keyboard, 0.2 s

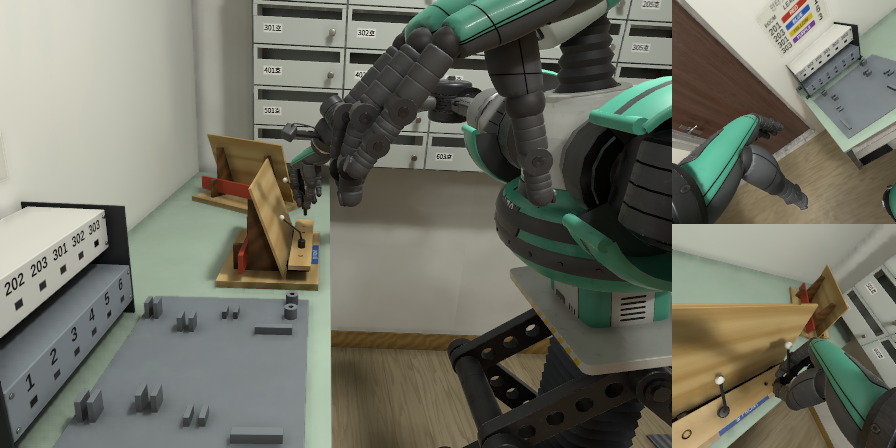R -56 296 1006, 3 100 1, -58 1 81, 7, tips 16 34 124, 21 56 126, 3 56 126, -13 50 122, -27 52 109. L 72 68 286, 1 100 0, 100 -1 -1, 96, tips 15 12 123, 21 -106 124, 4 -106 125, -13 -107 122, -28 -104 102. Base. Camera 423, 2 32 95, 100 -5 0

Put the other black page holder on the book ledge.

R> f25 w10 x7
